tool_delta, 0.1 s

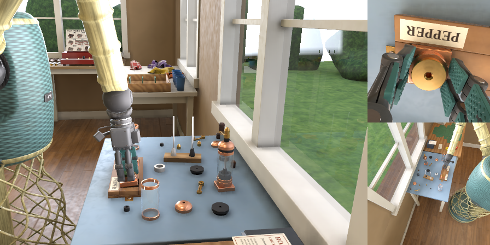R -167 452 929, 10 99 -8, 6 8 100, 46. Base. Camera 1310, 0 30 95, 100 -1 0

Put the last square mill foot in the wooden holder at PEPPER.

R498499509494507500490 B500500500
